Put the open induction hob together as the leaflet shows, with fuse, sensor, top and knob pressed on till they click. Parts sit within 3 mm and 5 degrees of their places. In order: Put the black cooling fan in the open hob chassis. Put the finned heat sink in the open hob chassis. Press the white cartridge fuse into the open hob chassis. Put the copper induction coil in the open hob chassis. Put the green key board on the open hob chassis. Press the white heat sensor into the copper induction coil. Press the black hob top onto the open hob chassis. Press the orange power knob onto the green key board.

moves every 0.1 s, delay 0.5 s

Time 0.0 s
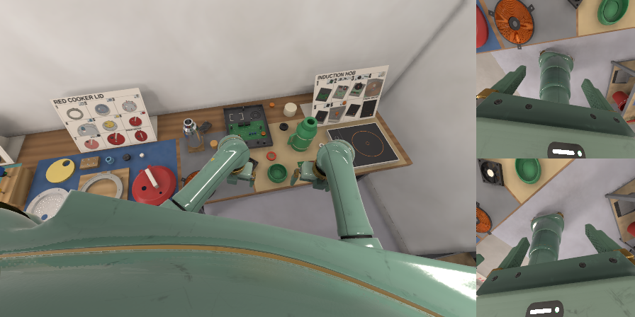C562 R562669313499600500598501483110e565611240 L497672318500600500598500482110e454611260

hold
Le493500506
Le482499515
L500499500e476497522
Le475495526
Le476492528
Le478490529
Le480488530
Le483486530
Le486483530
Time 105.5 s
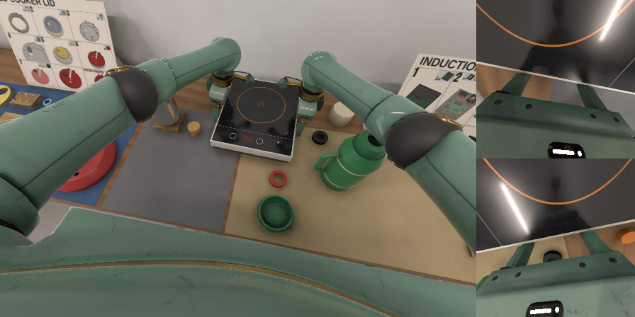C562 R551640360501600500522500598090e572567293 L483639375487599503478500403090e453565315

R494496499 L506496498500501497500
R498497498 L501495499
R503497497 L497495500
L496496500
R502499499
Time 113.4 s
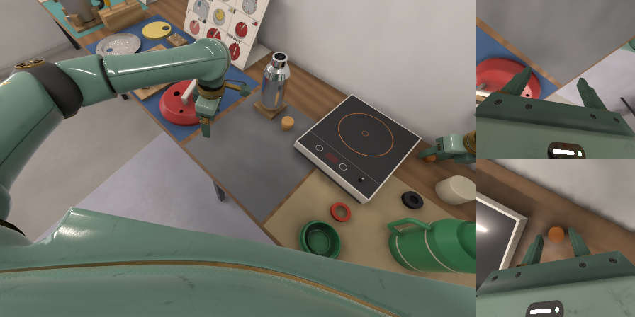C562 R654644330503597526599500487050e625567253 L480623347489599503477501403090e420562314

R500499500500500500460
R500499500500500500462
hold
R500497499
R500485499
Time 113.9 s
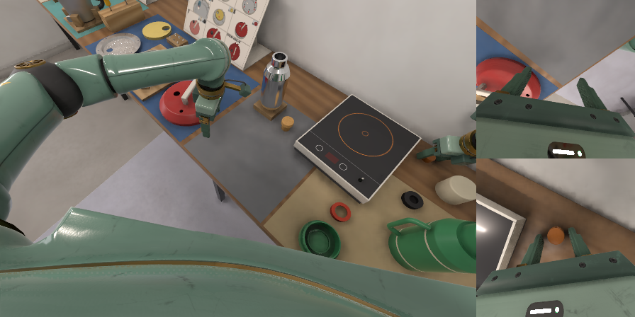C562 R654645330503597525599500487050e624568254 L480623347489599503477501403090e420562314

R499471499
R491461498e515480483
R481458495e517477479
R468467490
R456479486
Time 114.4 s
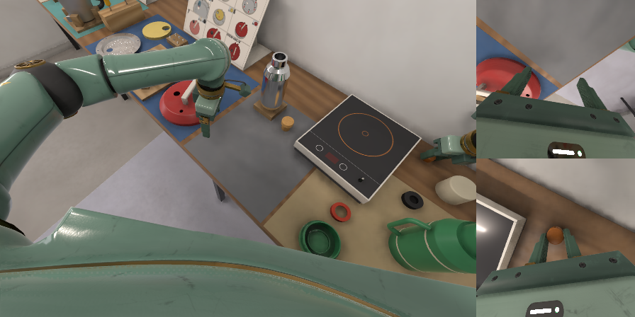C562 R654644330503597525599500487031e624568254 L480623347489599503477501403090e420562314

R450487484
R450488485
R449488484
R449488484
R449488484
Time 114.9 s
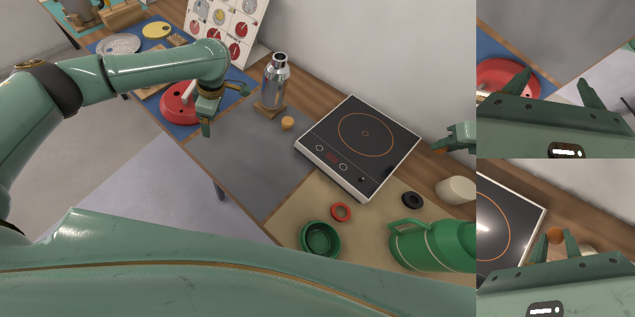C562 R644625327504597526599499487031e632558244 L480623347489599503477500403090e420562314

R450488485
R449488485
R449489485
R453493485
R459498488
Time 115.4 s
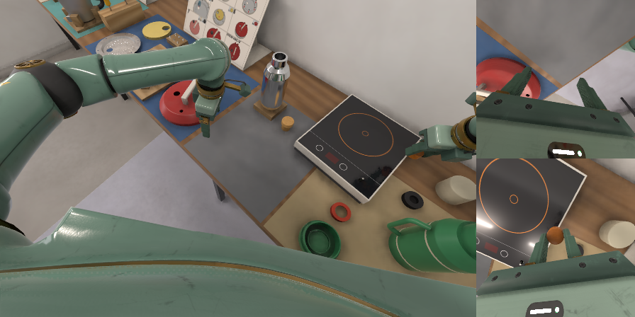C562 R617619318504597526599499487031e635553236 L480623347489599503477500403090e420562314

R475509493
R490519497500500501500
R497515499
hold
hold
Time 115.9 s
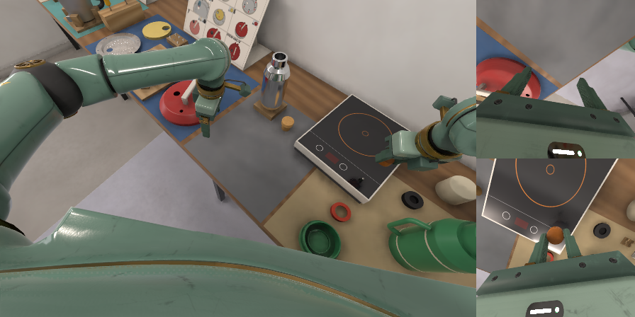C562 R591613310504597525599499487031e635555238 L480623347489599503477501403090e420562314

hold
R500507493499500500500
R500515487
R500519489
R500518494500500501500
R499510498
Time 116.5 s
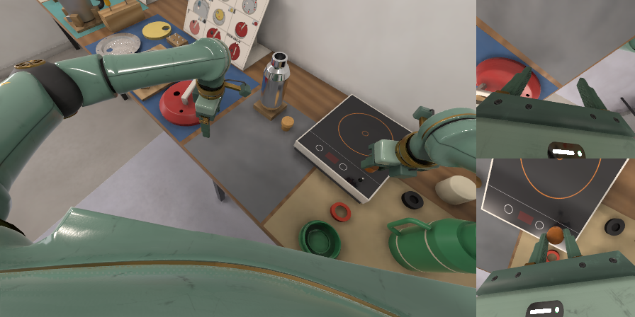C562 R587619309503597525599500487031e633559240 L480623347489599503477501403090e420562314

R499503499
hold
hold
R500500500
R501502501
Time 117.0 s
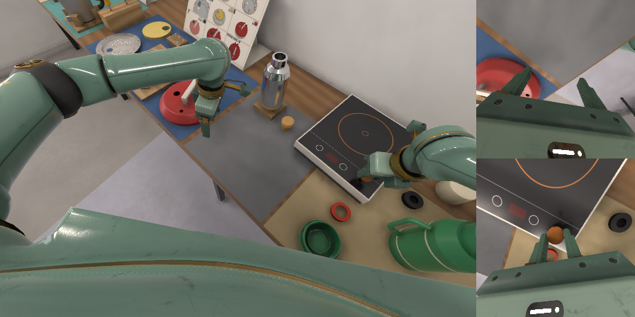C562 R587626305503597524599501487031e633560238 L480623347489599503477501403090e420562314

R501504500
R500504500
R499504500
R500505499
R500506499
R500505499
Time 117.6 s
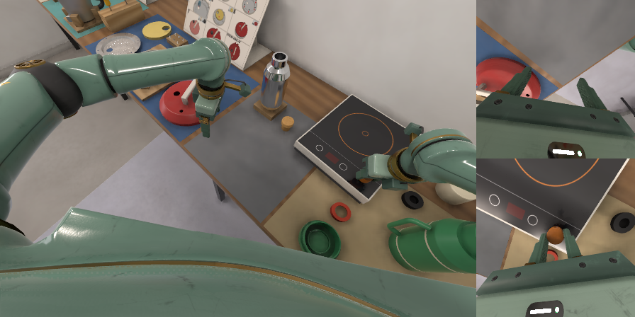C562 R587628305502597524599501487031e633561238 L480623347489599503477501403090e420562314

R500504500
R500504500
R500505500
R500500500
hold
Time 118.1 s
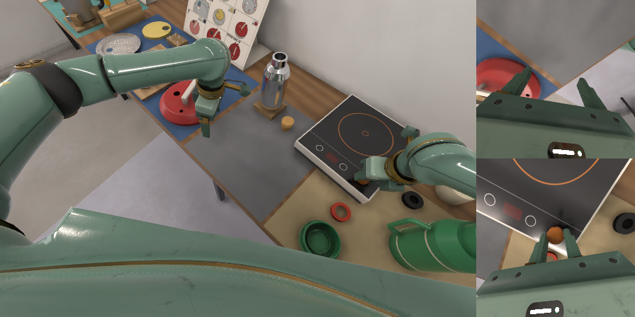C562 R587630305502597524599501487031e632562237 L480623347489599503477501403090e420562314

hold
hold
hold
hold
R500498499
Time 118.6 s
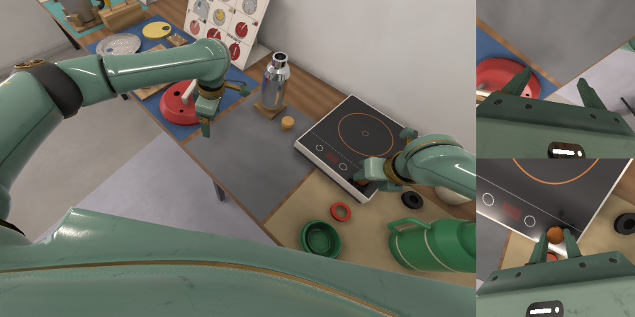C562 R587631305502597525599501487031e632562238 L480623347489599503477501403090e420562314

R500497499
R499497500
hold
hold
R500499500
R500499500500500500515
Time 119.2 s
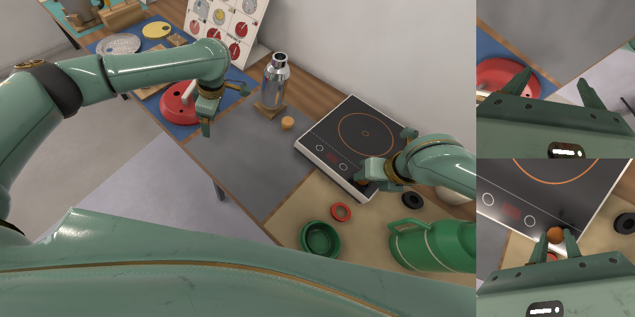C562 R587631305502597524599501487031e632562237 L480623347489599503477501403090e420562314

R500500500
R500502499
hold
hold
R500499500
hold
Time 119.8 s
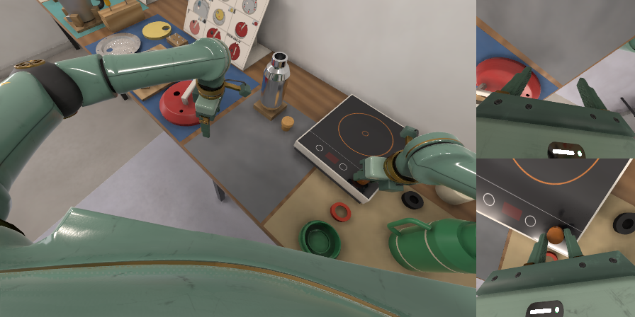C562 R587630305502597524599501487046e632562238 L480623347489599503477501403090e420562314

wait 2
R499486500
R498472501
R492465509
R484465519
R475473528
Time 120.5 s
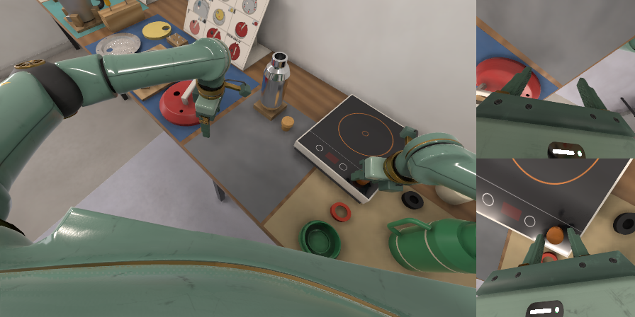C562 R587631305502597524599501487046e632562238 L480623347489599503477501403090e420562314

R470483535
R467487538
R467488537
R467488537
R469488535
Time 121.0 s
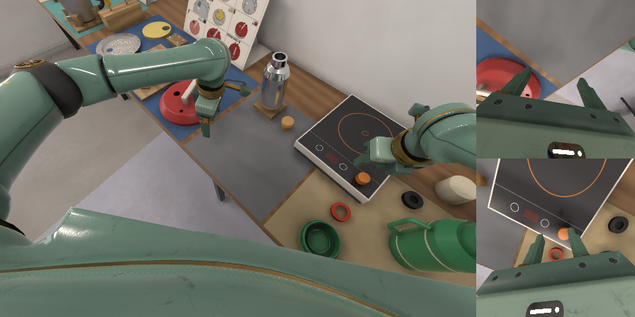C562 R582616310502597524599501487046e632560243 L480623347489599503477501403090e420562314

R474490530
R481492522
R490496511
R497498503
hold
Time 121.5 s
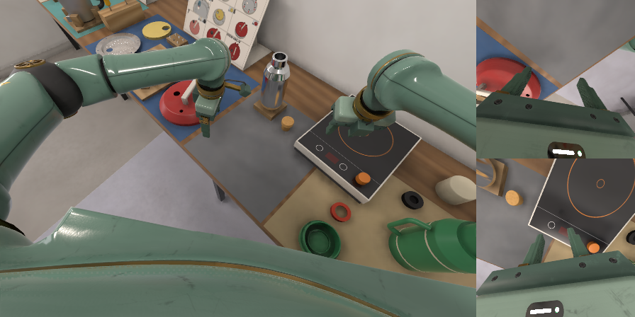C562 R564609330503597523599500487046e618563267 L480623347489599503477501403090e420562314

hold
R500500499
hold
R501500499
R501500499
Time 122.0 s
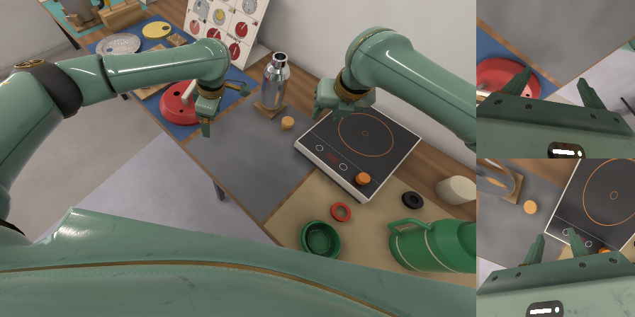C562 R557606338503597524599500487046e610562277 L480623347489599503477501403090e420562314

R500500499
R500500499
hold
hold
hold
hold
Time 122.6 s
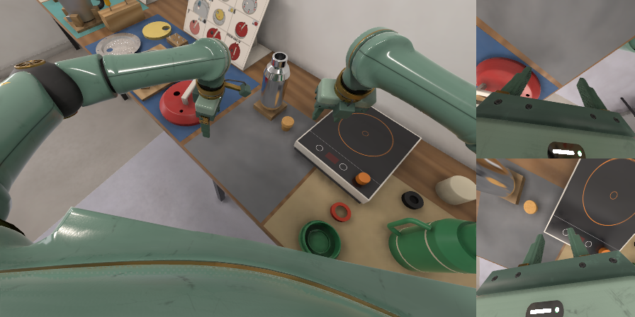C562 R557606338502597524599501487046e610562277 L480623347489599503477501403090e420562314

hold
hold
hold
hold
hold
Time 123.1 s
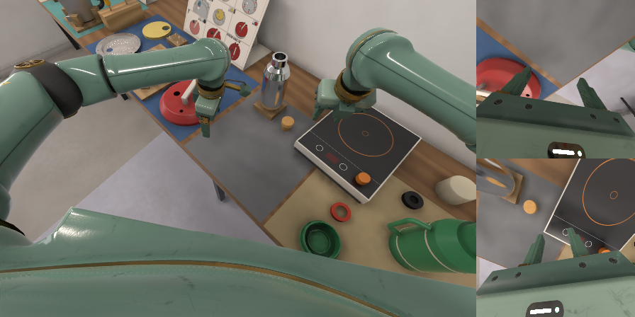C562 R557607338502597524599501487046e610562277 L480623347489599503477501403090e420562314

hold
hold
hold
hold
hold
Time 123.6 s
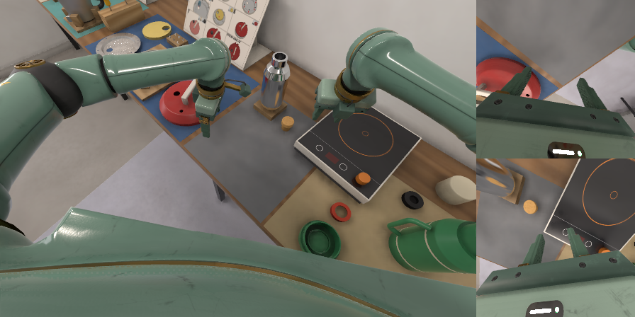C562 R557607338502597524599501487046e610562277 L480623347489599503477501403090e420562314

done
